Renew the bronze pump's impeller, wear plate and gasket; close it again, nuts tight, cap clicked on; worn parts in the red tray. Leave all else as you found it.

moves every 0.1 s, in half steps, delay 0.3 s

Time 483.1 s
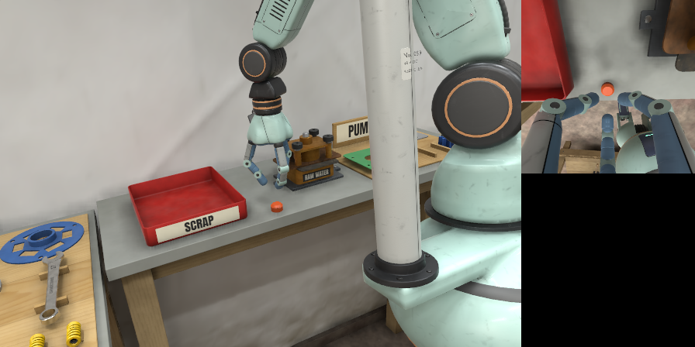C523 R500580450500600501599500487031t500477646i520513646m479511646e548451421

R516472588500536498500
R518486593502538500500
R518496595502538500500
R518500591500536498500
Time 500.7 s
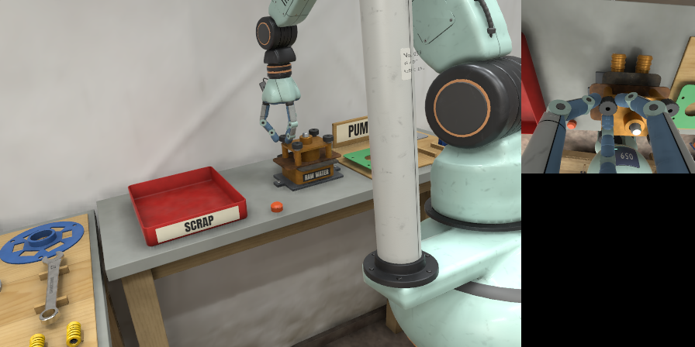C523 R509573494500600500600500506024t500480647i516510647m482510647e549458438

R500498500500384500500t500519490
R500498500500382502500i479486486
R500498500500382502500
R500498500500382500500
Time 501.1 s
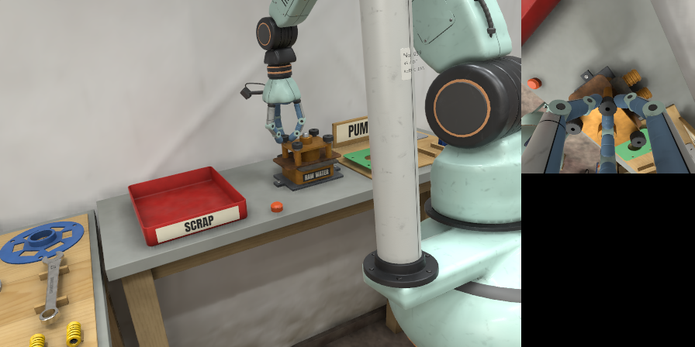C523 R509573494500600500559500580019t500482646i514509646m485509646e549458438

R500498500500384500500
R500498500498382502500
R500498500498382502500
R500498500500384500500
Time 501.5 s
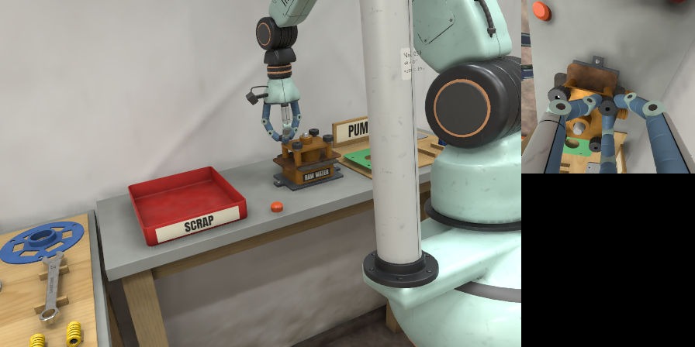C523 R509573494500600500476500597019t500482646i514509646m485509646e549458438

R500498500500380500500m522487486
R500498500500384502500
R500498502500382502500
R500498502500382502500
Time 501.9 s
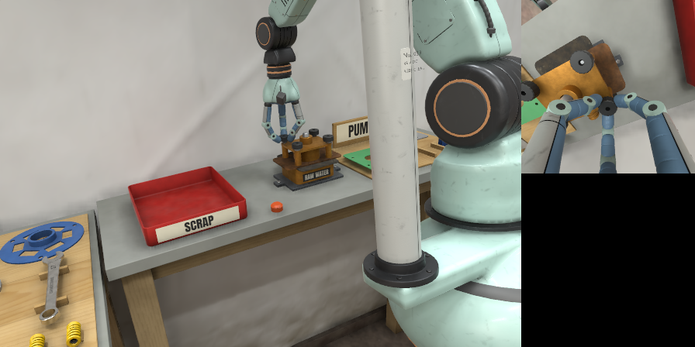C523 R509573494500600500410500543019t500482646i515509646m485509646e549458438

R500498502500382500500
R500498502500382500500
R500498502500382502500
R500498502500384502500
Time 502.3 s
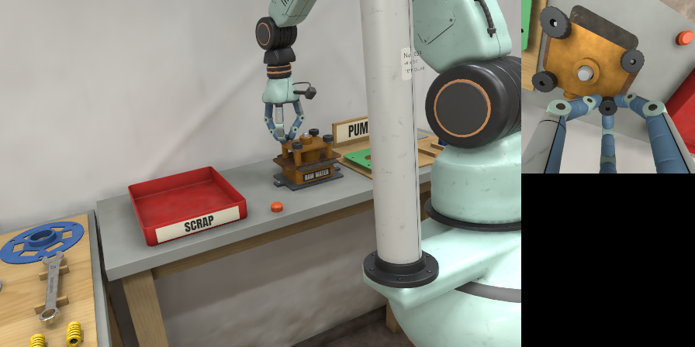C523 R509573494500600500409500458019t500482646i515509646m485509646e549458438

R500498502500384502500
R500498502500386500500
R500498502500410500500i479485485
R500498502500440502500
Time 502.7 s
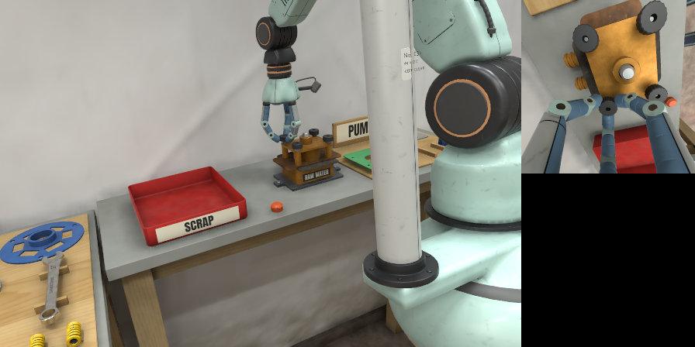C523 R509573494500600500474500403019t500482646i515509646m485509646e549458438

R500498502500472502500
hold
hold
R500498502500504500500t500514493i484488490m517489491
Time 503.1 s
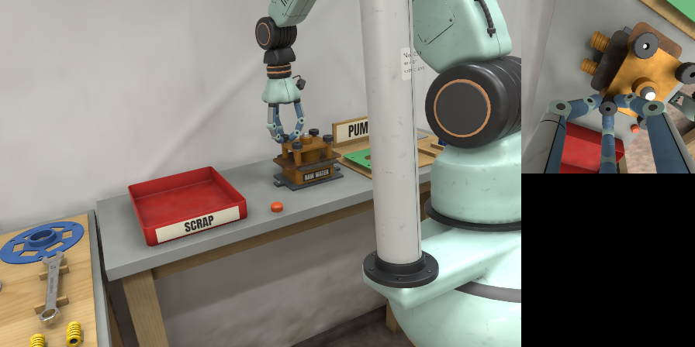C523 R509573494500600500540500408019t500482646i515509646m485509646e549458438

R500498502500512500500t500505498i494496497m506496497
R500498502500534500500t500499500i501501500m499500500
R500498500500558498500t500497500i502502500m497501500
R500500500500586498500t500495500i504502500m496501500
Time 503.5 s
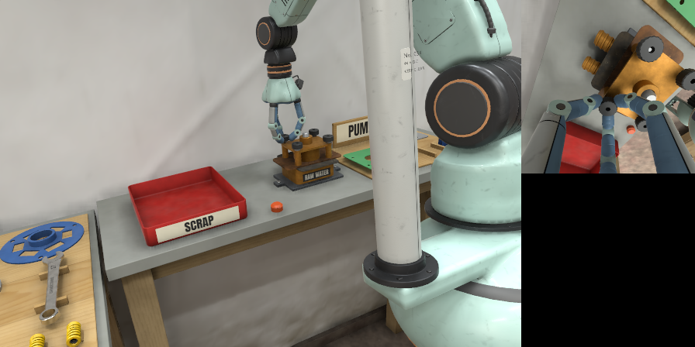C523 R509573494500600500543500410019t500482646i515509646m485509646e549458438

R500500500502608498500
R500500500500618498500
R498500500500620500500i502501500m498501500
R500502500500620500500t500499500
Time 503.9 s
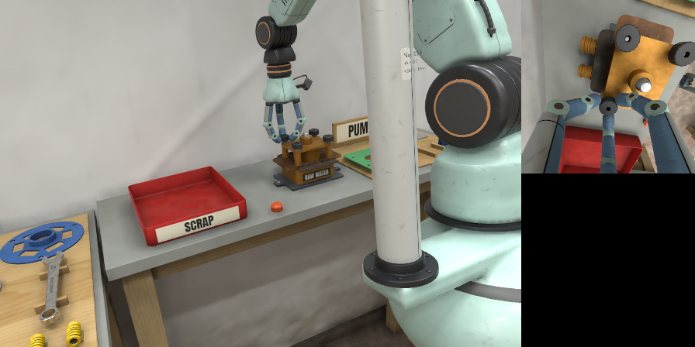C523 R509572494500600500502500400026t500479646i518511647m482511647e549458438

R500500500500620498500
R500500500500618498500
R500500500500618498500
R500500500500620500500
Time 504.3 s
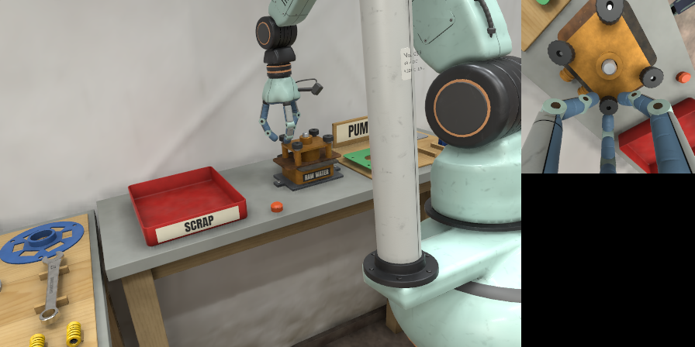C523 R509573494500600500424500435031t500477646i520512647m480512647e549458438

R500500500500620500500
R500500500500620498500
R500500500500620498500
R500500500500620500500
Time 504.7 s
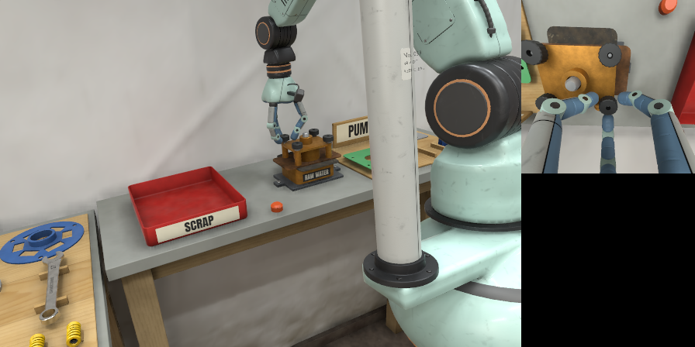C523 R509572494500600500402500519032t500476646i521512647m479512647e549458438

R500500500500620500500
R500500500500618498500
R500500500500620498500
R500500500500620498500
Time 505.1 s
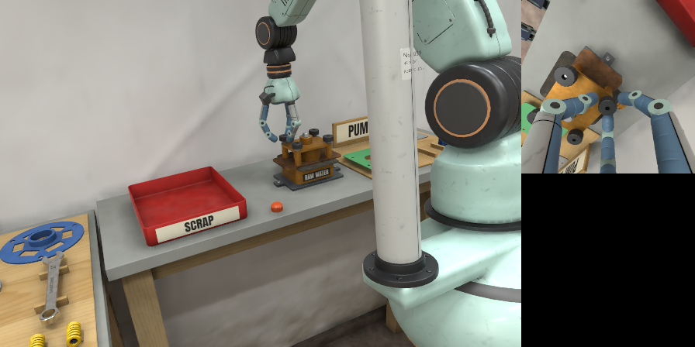C523 R509573494500600500454500589032t500476646i521512647m479512647e549458438

R500500500502618500500
R500500500502618500500
R500500500500618498500
R500500500500622498500
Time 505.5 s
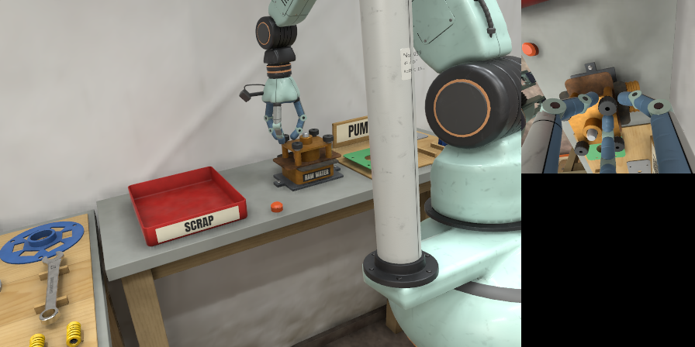C523 R509573494500600500540500591032t500476646i521512647m479512647e549458438

R500500500500620500500
R500500498500620500500
R500500500500610498500
R500500500500568498500
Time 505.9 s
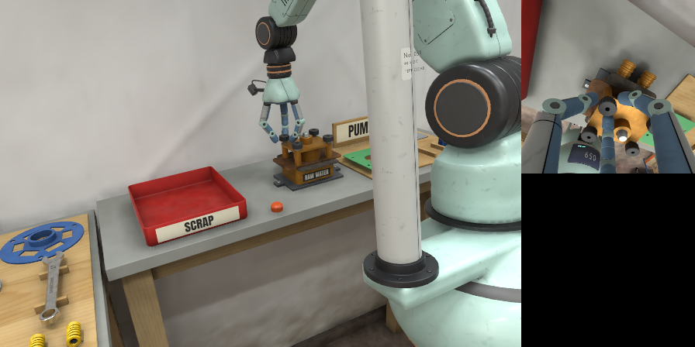C523 R509573494500600500597500526032t500476646i521512647m479512647e549458438

R500500500500524500500
R500500500500504500500
hold
hold
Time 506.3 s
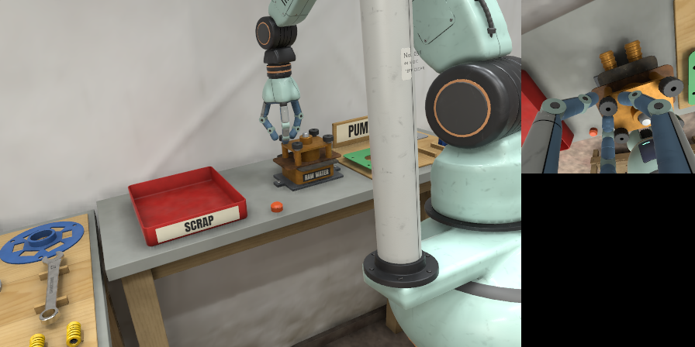C523 R509573494500600500589500454032t500476646i521512647m479512647e549458438

R500500500500498500500t500504500i496497500m505498500
R500500500500492500500
R500500500500478500500t500504500i496497500m505497500
R500500500500458500500t500504500i495498500m505497500
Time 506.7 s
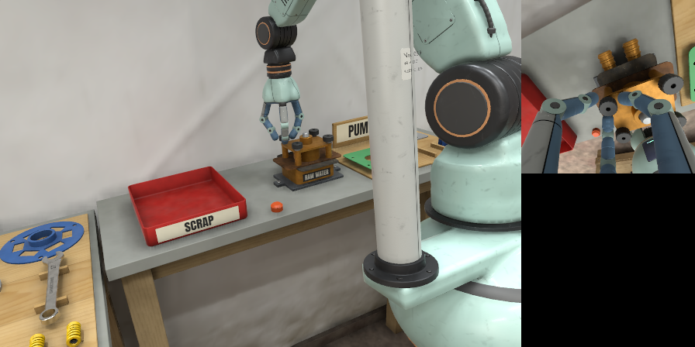C523 R509573494500600500588500453032t500476646i521512647m479512647e549458438

R500500500500426502500t500504500i495498500m500500499
R500500500500398502500t500501500i499499500m502499499
R500500500500386502500t500506497i491493495m512495495
R500500500500382500500t500513493i483488489m521489489
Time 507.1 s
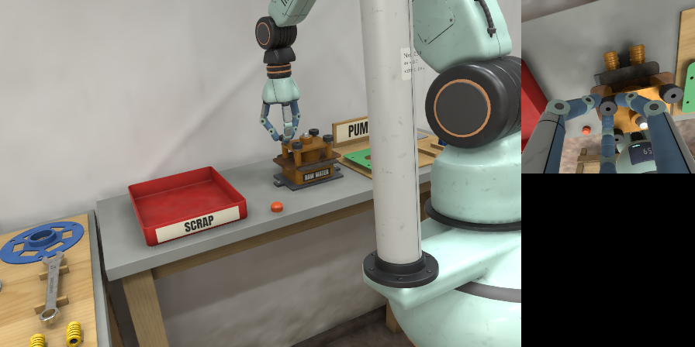C523 R509573494500600500597500475023t500481647i516510647m483509648e549458438

R500500500500380500500t500519490i477485484m526486484
R500498500500382502500m525487484
R500498500500384502500
R500498500500384502500i478486485m524488485
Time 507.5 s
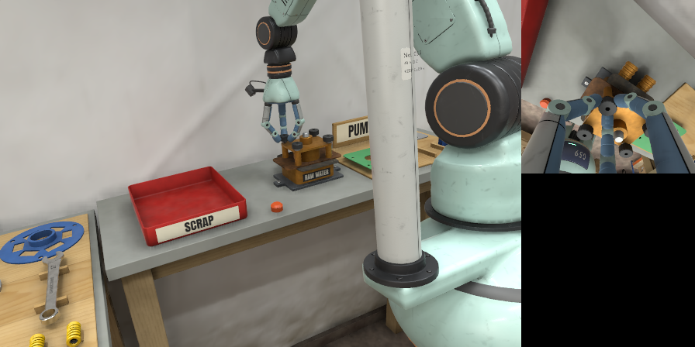C523 R509573494500600500582500557020t500482646i515509646m484508647e549458438

R500498500500382500500
R500498500500382500500
R500498500498380500500
R500498500498382502500
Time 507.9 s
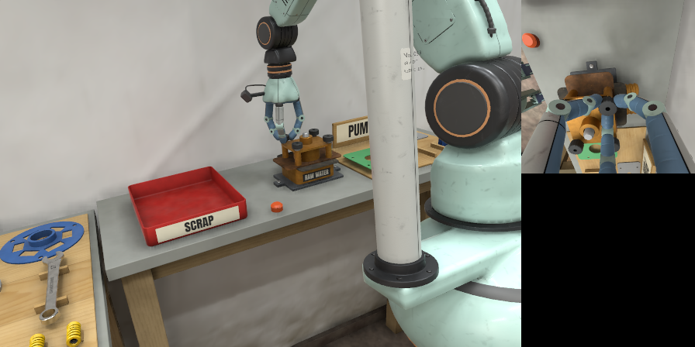C523 R509573494499600500509500600019t500482646i515509646m484508646e549458438

R500498500500384502500
R500498500500382502500
R500498500500382500500
R500498502500382500500
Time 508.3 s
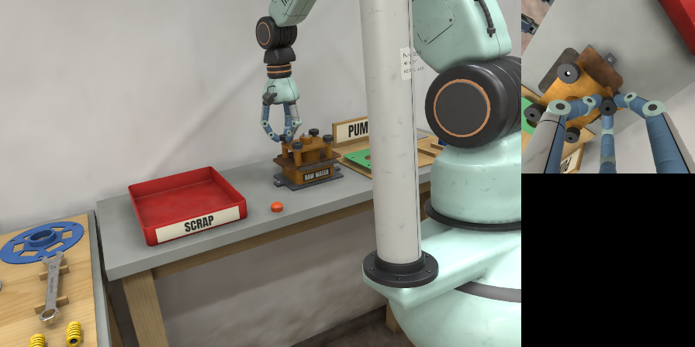C523 R509573494500600500429500570019t500482646i515509646m485508646e549458438

R500498502500382502500
R500498500500384502500
R500498500500382500500
R500498502500384500500
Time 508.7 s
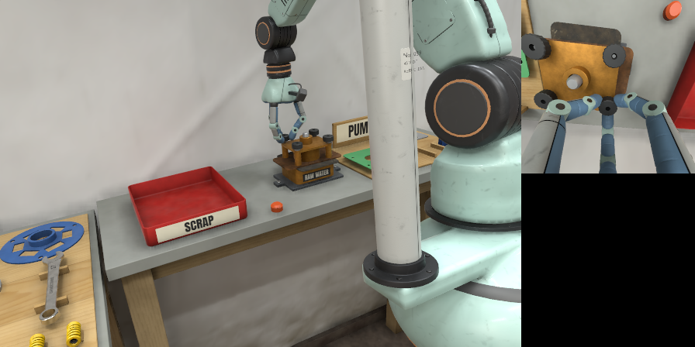C523 R509572494500600500401500489019t500482646i515509646m485508646e549458438

R500498502500384502500
R500498502500382502500
R500498502500382500500
R500498502500388500500
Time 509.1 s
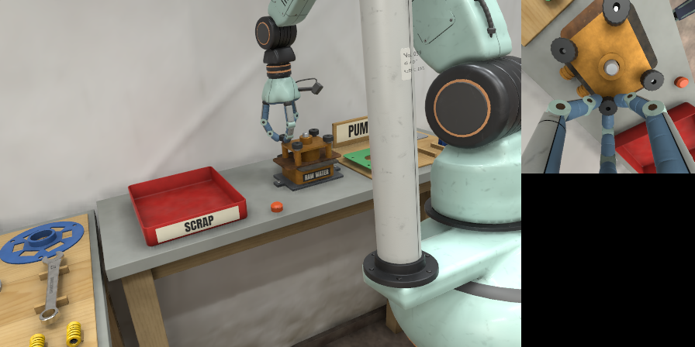C523 R509572494500600500445500417019t500482646i515509646m485508646e549458438

R500498500500412502500
R500498500500442502500
R500498502500470500500t500515492i481487487m520489488
Rt500512494i485489490m516491491
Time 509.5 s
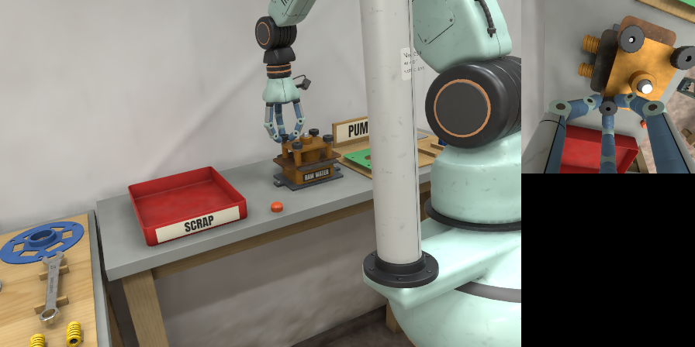C523 R509572494500600500525500403019t500483646i515509646m485509646e549458438

Rt500513493i483488489m518490490
Rt500515492i481486487m520489488
Rt500512494i484489490m517491491
R500498500500504500500t500504498i494496497m506497497
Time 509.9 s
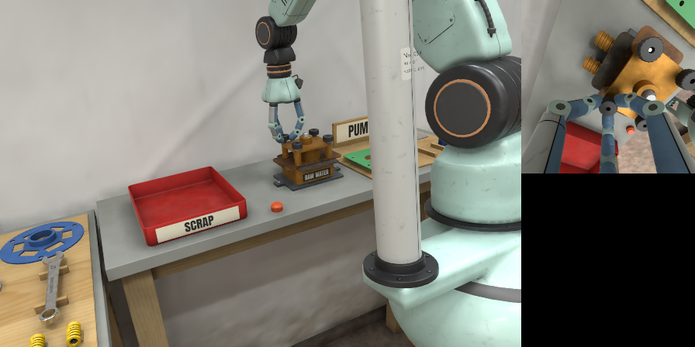C523 R509572494500600500544500410019t500483646i515509646m484509646e549458438

R500498500500512500500t500499500i501501500m499500500
R500498500500534500500t500497500i503502500m497501500
R500500500500558500500t500495500i504502500m496502500
R500500500500584498500
R500500500500608498500t500498500
R500500500500618498500t500499500i502501500m498501500
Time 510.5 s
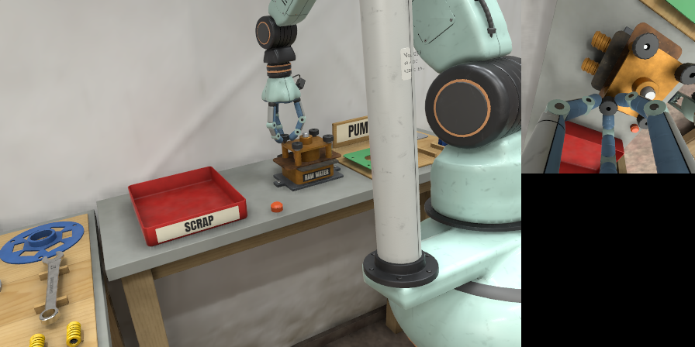C523 R509572494500600500532500405024t500481646i517510647m483510647e549458438

R500500500500618500500
R500500500500620500500t500499501
R500500500500618498500
R500500500500620498500
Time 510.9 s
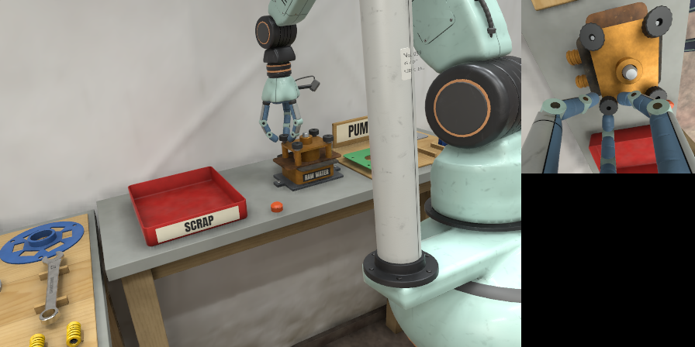C523 R509572494500600500460500408030t500477646i520511647m480512647e549458438

R500500500500618498500
R500500500500618498500
R500502500500620500500
R500500500500622500500
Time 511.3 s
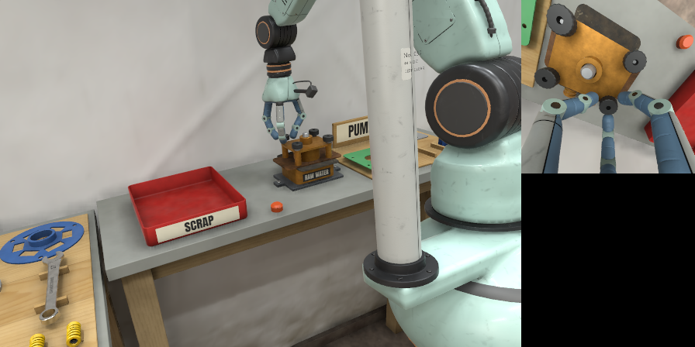C523 R509572494500600500403500475032t500476647i521512647m479512647e549458438

R500500500500620498500
R500500500500618498500
R500500500500618500500
R500500500500620500500
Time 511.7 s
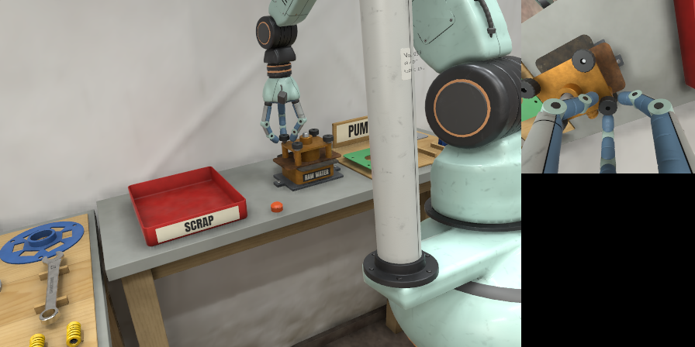C523 R509572494500600500420500560032t500476647i521512647m479512647e549458438

R500500500500622498500
R500500500500620498500
R500500500502620498500
R500500500502618498500
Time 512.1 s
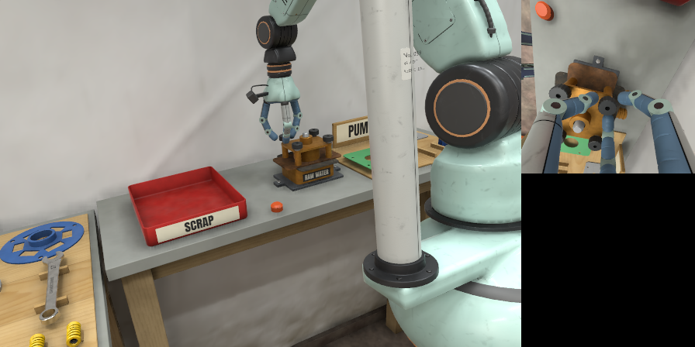C523 R509572494500600500496500600032t500476647i521512647m479512647e549458438

R500500500500620500500
R500500500500620500500
R500500500500616498500
R500500500500608498500
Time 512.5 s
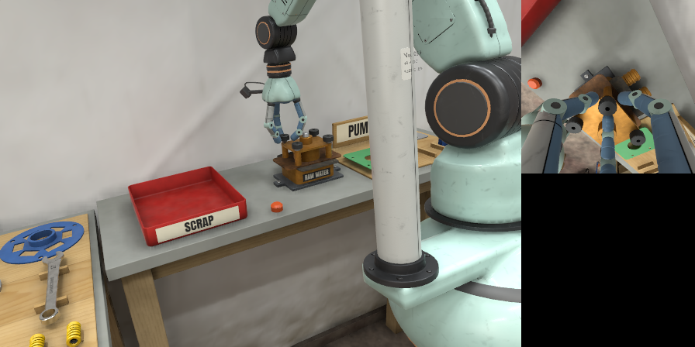C523 R509572494500600500576500565032t500476647i521512647m479512647e549458438

R500500500500594500500
R500500500500556500500
R500500500500518500500
hold
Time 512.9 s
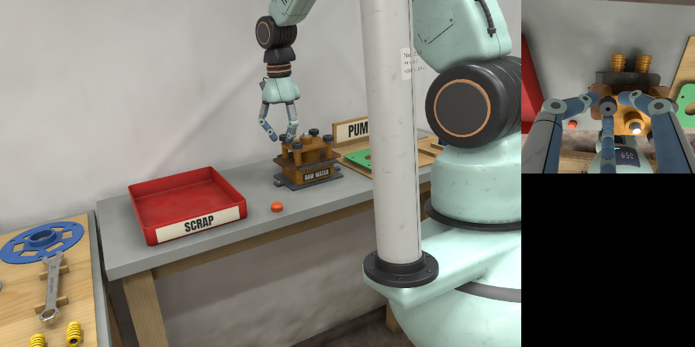C523 R509572494500600500599500485032t500476647i521512647m479512647e549458438

hold
Rt500506500i496498500m505497500
R500500500500494500500
R500500500500478500500t500506500i496498500m505497500
R500500500500456500500t500506500i495497500
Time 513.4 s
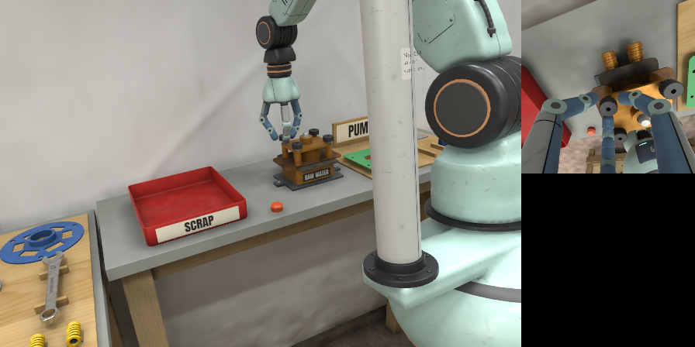C523 R509572494500600500592500461032t500476647i521512647m479512647e549458438

R500500500500424500500t500501499m501500499
R500500500500396500500t500500499i498499500
R502500498500384502500t500509496i492495496m512494495
R500500498500378502500t500517492i484489489m520489489
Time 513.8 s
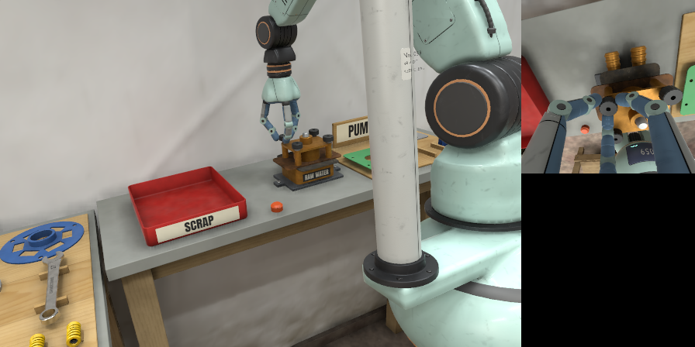C523 R509572494500600500597500477023t500481647i517510647m482510648e549458438

R500500500500380502500t500522489i477485484m526486484
R500500500500380502500
R500498500500382502500m524486485
R500498502500382500500
